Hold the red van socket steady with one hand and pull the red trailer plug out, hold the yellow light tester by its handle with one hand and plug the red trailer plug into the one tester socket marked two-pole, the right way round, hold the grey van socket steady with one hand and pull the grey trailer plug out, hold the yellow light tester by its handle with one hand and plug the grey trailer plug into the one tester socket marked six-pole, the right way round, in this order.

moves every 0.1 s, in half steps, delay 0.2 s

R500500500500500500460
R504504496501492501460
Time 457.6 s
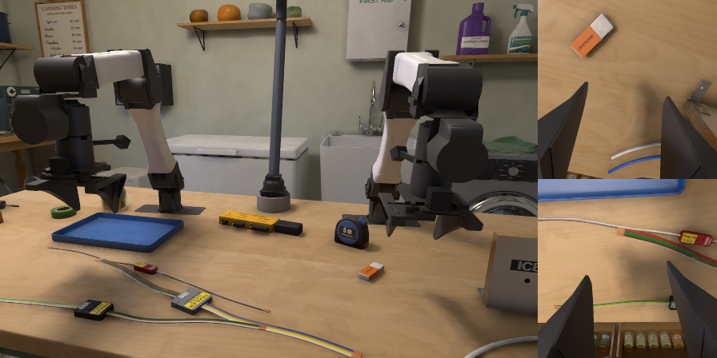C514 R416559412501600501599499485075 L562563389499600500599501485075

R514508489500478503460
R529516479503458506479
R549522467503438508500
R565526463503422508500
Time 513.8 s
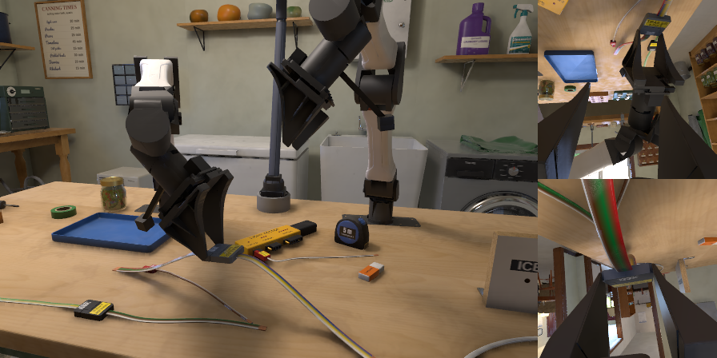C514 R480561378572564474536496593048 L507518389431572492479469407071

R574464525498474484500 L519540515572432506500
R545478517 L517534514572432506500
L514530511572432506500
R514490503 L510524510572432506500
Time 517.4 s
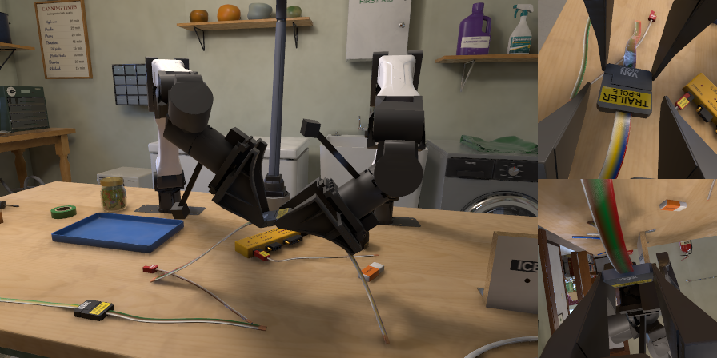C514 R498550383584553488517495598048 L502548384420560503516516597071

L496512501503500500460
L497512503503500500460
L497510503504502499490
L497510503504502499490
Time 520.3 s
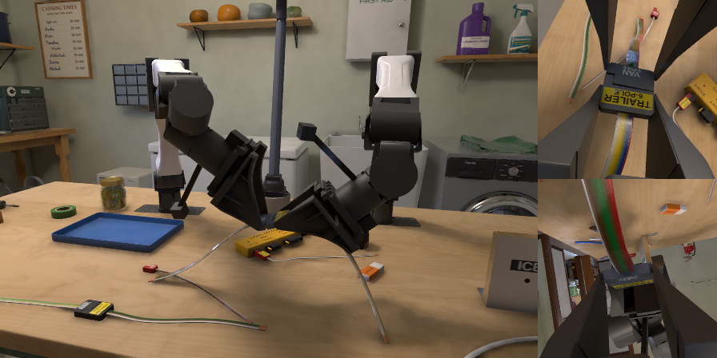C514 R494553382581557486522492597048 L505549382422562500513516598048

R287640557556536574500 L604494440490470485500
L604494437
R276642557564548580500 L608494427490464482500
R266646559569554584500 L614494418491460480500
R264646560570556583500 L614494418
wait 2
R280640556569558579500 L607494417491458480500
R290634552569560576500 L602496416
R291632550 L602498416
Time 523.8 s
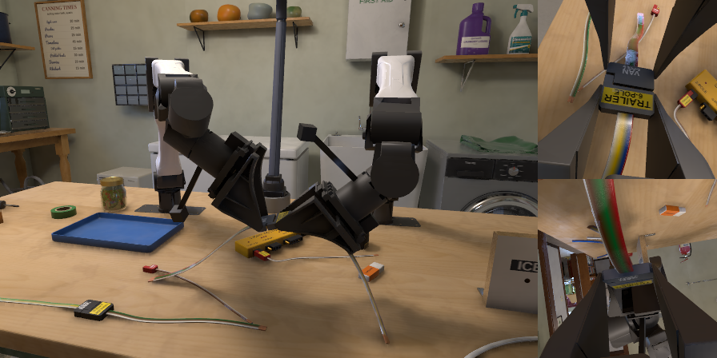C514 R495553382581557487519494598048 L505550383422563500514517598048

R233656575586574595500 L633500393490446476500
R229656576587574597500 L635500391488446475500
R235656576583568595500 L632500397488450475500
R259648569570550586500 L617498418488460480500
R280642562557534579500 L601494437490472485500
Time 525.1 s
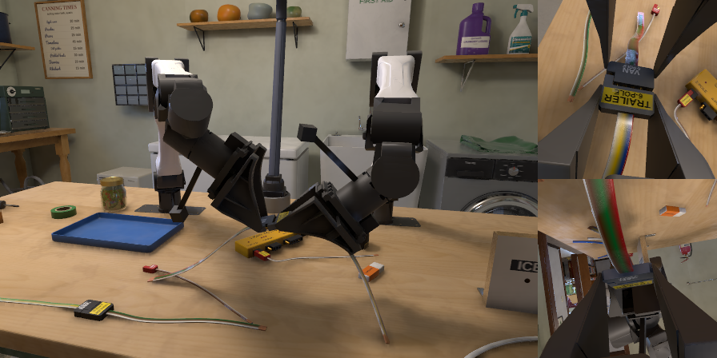C514 R494554382581557487520494598048 L505550382422563500513516598048

R260648565
R273642560571560581500 L608498413491458480500
R284634554571562579500 L602500410491456480500
R287634552570562577500
R291632550566556576500 L600498413488460480500
R312622546552538567500 L587496431489470486500
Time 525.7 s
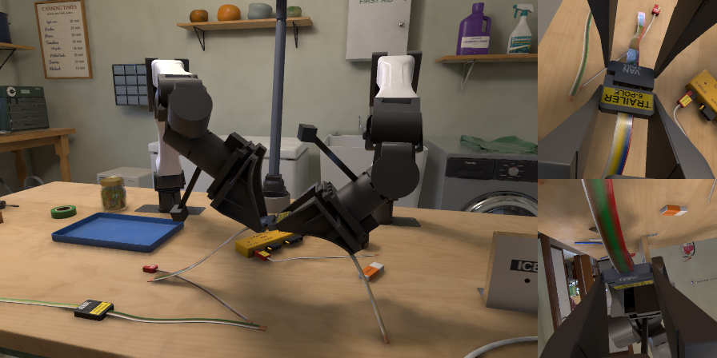C514 R494554382581557486522492597048 L505550382422563500512515598048

R334612541539522560500 L574494450490480490500
R338610540536520558500 L573494454490482493500
R335610540540526559500
R324616540550540563500 L581496440494472489500
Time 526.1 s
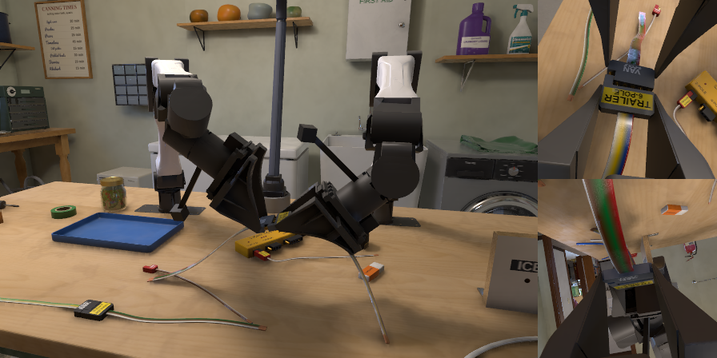C514 R495554382581557486522492597048 L505550382422563500513515598048

R312622543559550566500 L588498433494466486500
R312622543560550567500 L590498431496466484500
R312622543
hold
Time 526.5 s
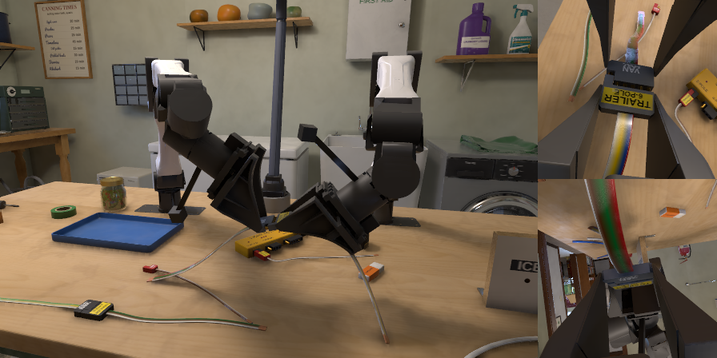C514 R495554382581557487519495598048 L505550383422563500514517598048

R315620543
R534482497491492489500 L482498513500506503500
R613444493
R619446496474470472500
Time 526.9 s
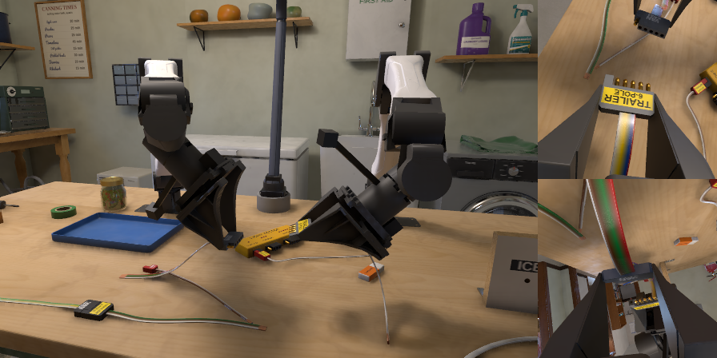C514 R477563384567572485537485591048 L515552376426566492503516599048

hold
hold
hold
hold
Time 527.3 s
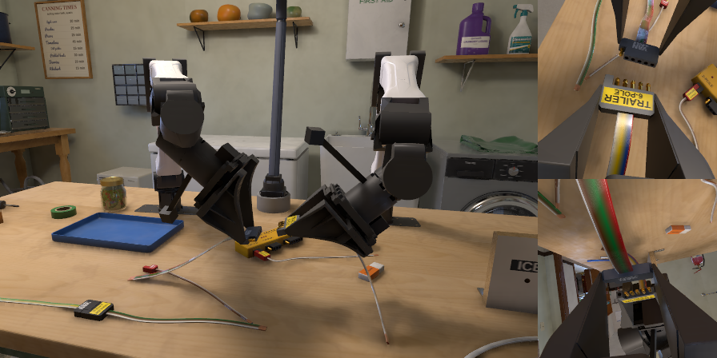C514 R491558383577562487524490596048 L506551381423564499511516598048

hold
hold
R479498487497506500500 L509476514490506490500
R455508481496514504500 L521452527477514480500
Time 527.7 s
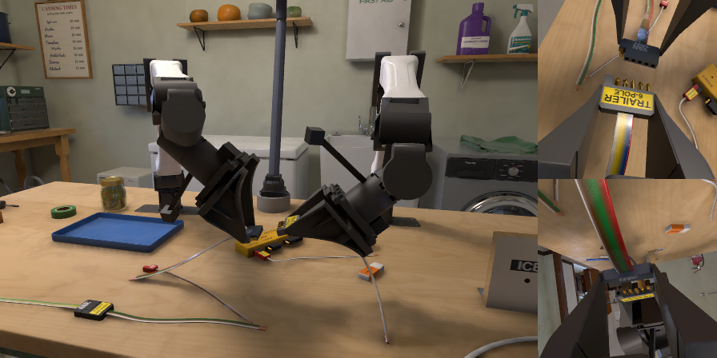C514 R491557383577562487524491597048 L506551381423564499511516598048

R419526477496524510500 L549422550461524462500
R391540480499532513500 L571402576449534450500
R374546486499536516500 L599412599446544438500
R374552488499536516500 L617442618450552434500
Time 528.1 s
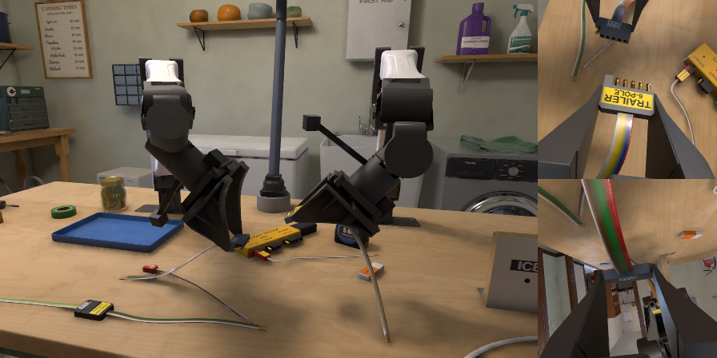C514 R483561381574565480532492594048 L511545387433575498523524594048

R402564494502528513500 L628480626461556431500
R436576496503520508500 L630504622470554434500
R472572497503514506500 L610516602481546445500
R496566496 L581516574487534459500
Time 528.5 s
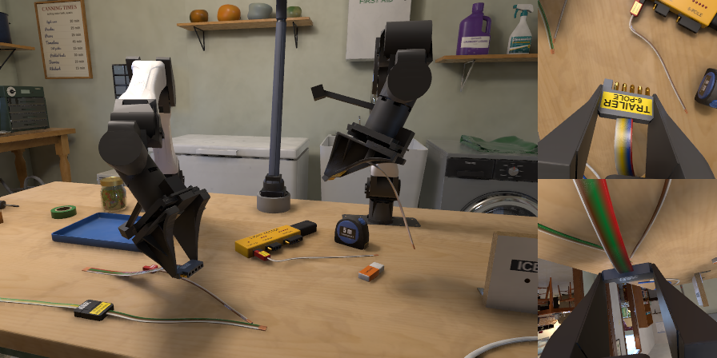C514 R464573380563571469550493587048 L531537405464593490560532574048

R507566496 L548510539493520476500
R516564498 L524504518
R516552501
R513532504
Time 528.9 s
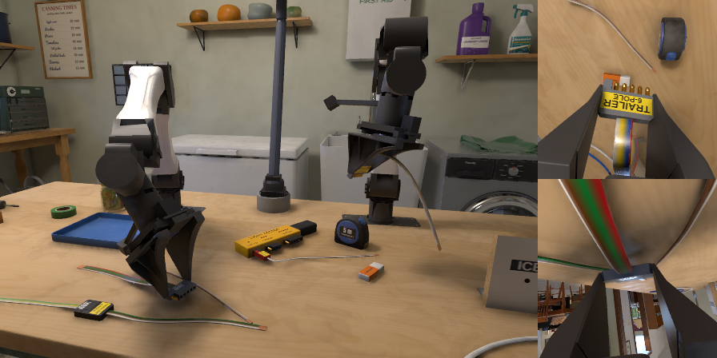C514 R463581378561572466554495584048 L544539417483598488578521559048

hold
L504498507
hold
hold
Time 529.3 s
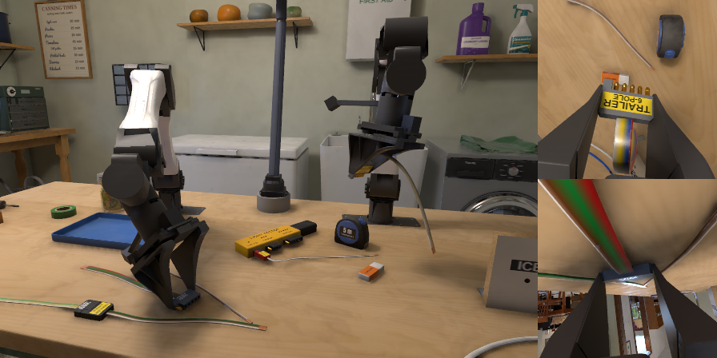C514 R465584378561571465554495584048 L544539417484598488578520559048

hold
hold
hold
hold
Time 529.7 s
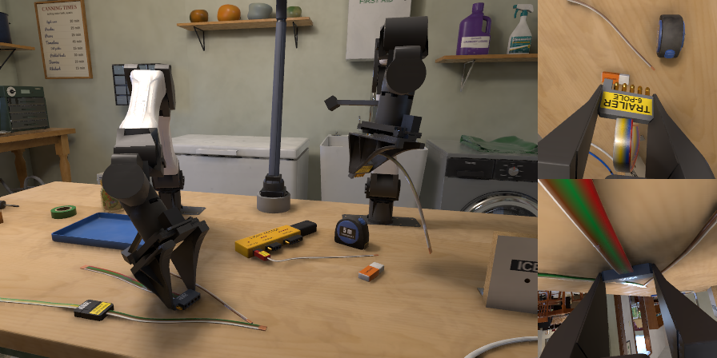C514 R465584378561571465554495584048 L544539417484598488578521558048

hold
hold
hold
R503522508504500501514
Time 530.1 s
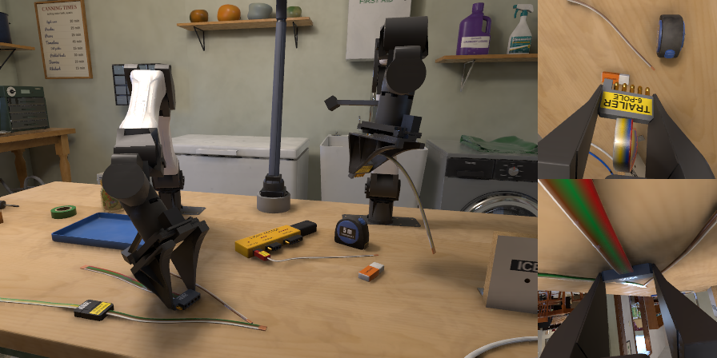C514 R465584378561571465554495584048 L544539417484598488578521558048

hold
hold
hold
hold
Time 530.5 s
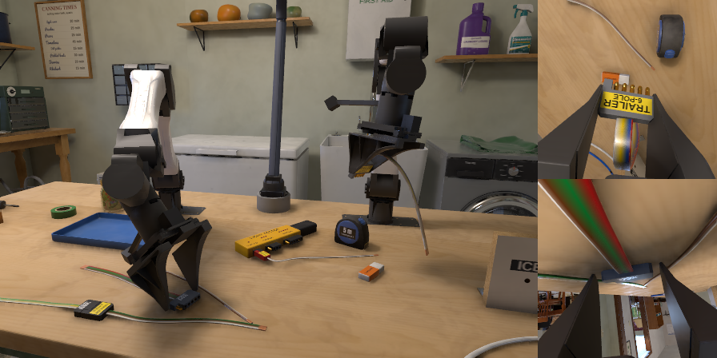C514 R465584378561571465554495584062 L544539417484598488578521558048

hold
hold
R492490511501498501500
R489460520499494501500
R510434549497478503500
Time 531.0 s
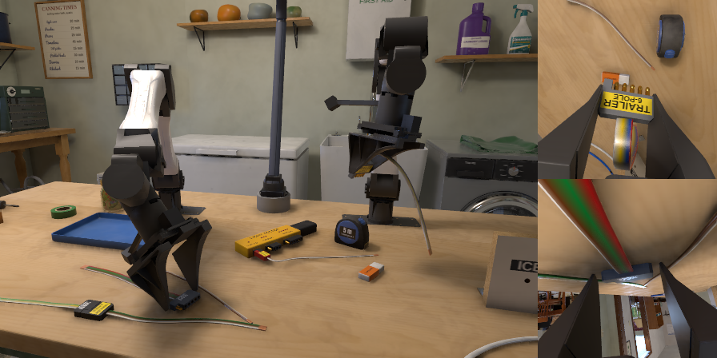C514 R465584378561571465554495584062 L544539417484598488578521558048

R545418575496462504500
R581430591496446507500
R614450606496436510500
R628468615496430510500
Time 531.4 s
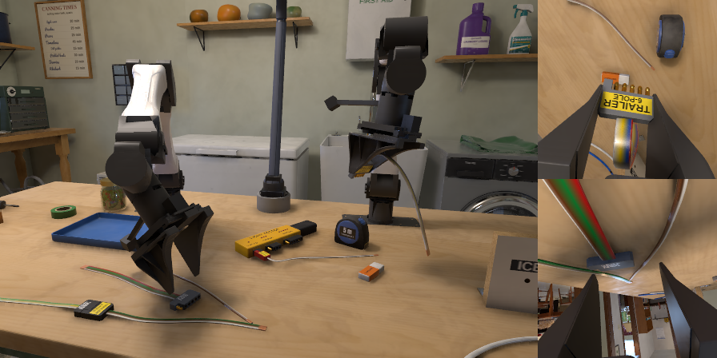C514 R466578384562573471545496589062 L544539417484598488579520558048

R627472619497428509500
R619470622496428507500
R612466626496426507500
R600466632494426506500
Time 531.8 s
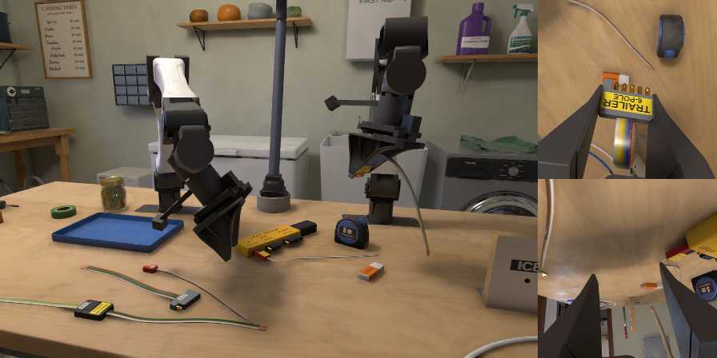C514 R486573403564577496508498600062 L544539417484598488578520559048

R590466639497424506500
R575476641497428506500
R561488632500438506500
R546516604501458507500
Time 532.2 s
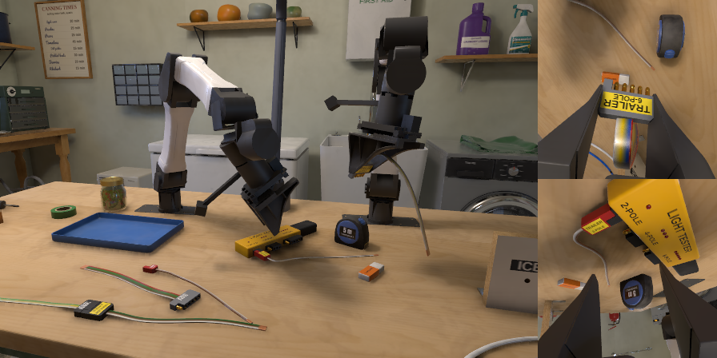C514 R502570421558580519471499596062 L544539417484598488578520558048

R537534570501476507500
R522536541
R507532521
hold
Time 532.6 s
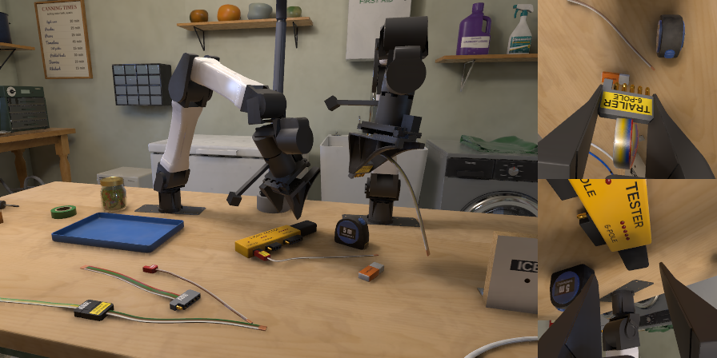C514 R513570443546581536441497581062 L544539417484598488578520558048

hold
R502530510
R504546516500500506500
R512560520
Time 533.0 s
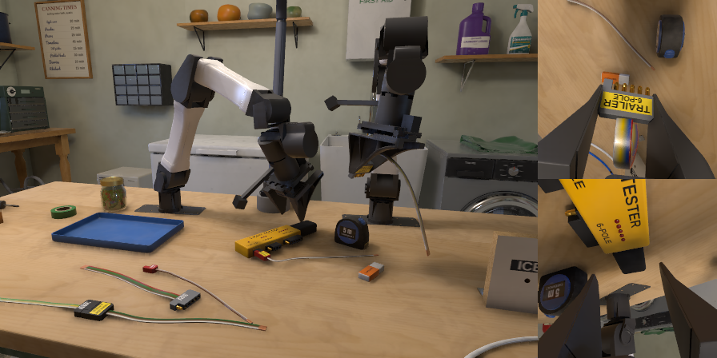C514 R514572445545581537440497580062 L544539417484598488578520558048

R516564521
R521560521
R519554521
R513540515
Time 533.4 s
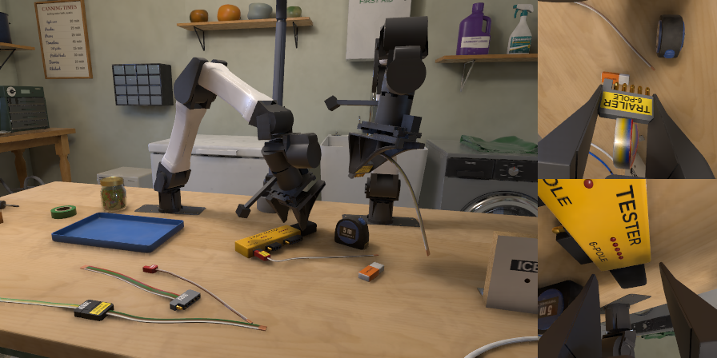C514 R516579447543582537440496580062 L544539417484598488578520558048

R504526510500500506500
hold
hold
R504508510501496501500
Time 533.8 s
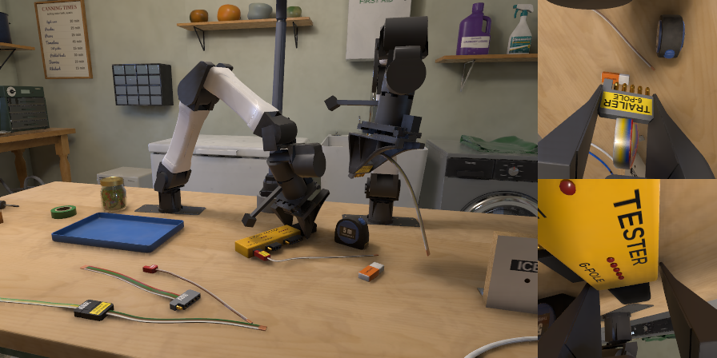C514 R519584449544582537440496580061 L544539417484598488578520558048

R507500513503494500500
R507496515
R509496514
hold
R507498504501498499500
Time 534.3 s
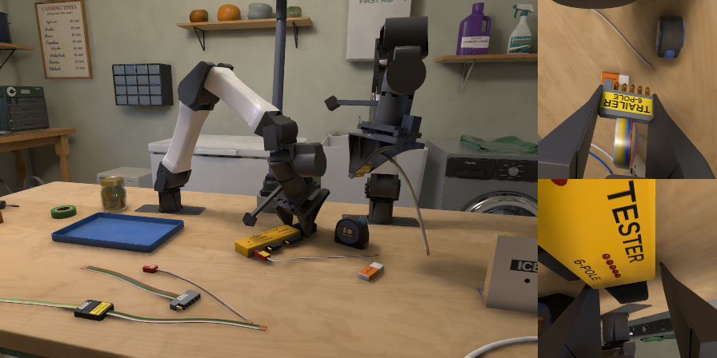C514 R519583450543582538439496579062 L544539417484598488578520558048

R506498503
hold
R506498503501498499460
R506498503501498499460
R506498503501498499460
R506498503501498499464
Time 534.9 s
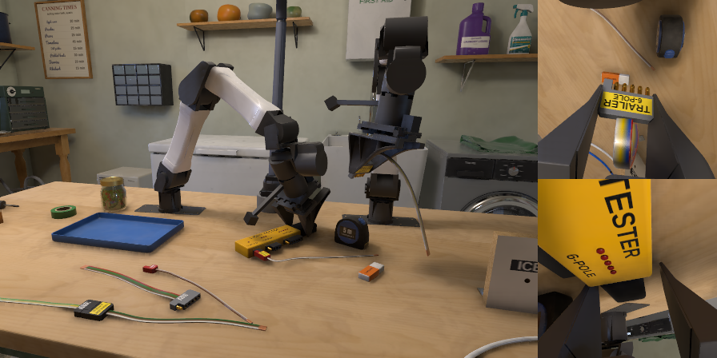C514 R519583451543582538438496579053 L544539417484598488578520558048

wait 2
R506498503493498493500
R507498501483498486500
R507498501472496478500
R507500501466496472500
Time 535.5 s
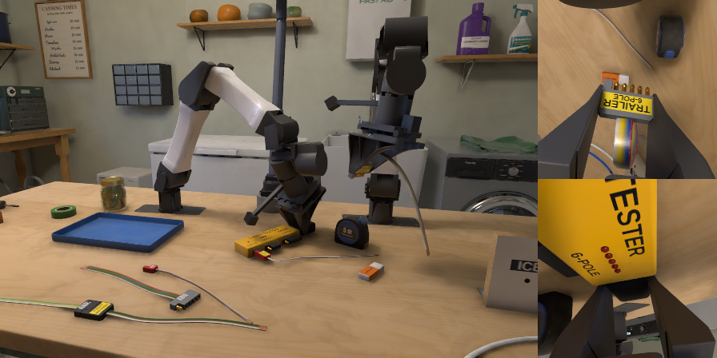C514 R520583451543582538438496578036 L544539417484598488578520558048

R507500501464496471500
R506500500463498469500
R501500501463498469500
R499502501464496471500
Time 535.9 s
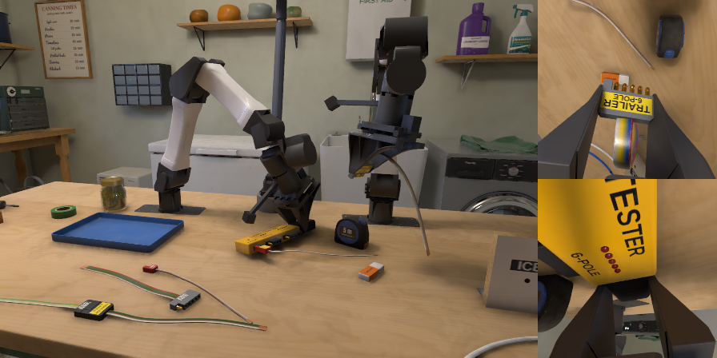C514 R520582451554580526438517577036 L544539417484598488579520558048

R499504501466496472500
R501508501466496472500 L500500506
R500512503469496475500 L479512504501500499500
R497514506470496476500 L452522503504498499500
